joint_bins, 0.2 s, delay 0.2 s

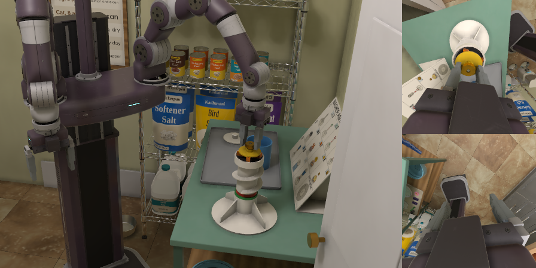R joints 16 4 35 120 0 21 -16, 320 -261 273, 0 0 -100, 0 -100 0, 94. L joints 16 29 25 86 0 40 -83, 473 309 273, 0 0 -100, -91 -41 0, 37. Torso joints 853. Base. Camera 1469 -553 968, -74 50 -46, 55 84 3

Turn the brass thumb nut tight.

128 128 128 128 128 128 128 255 128 128 128 128 128 127 210 101 128 128 128 128
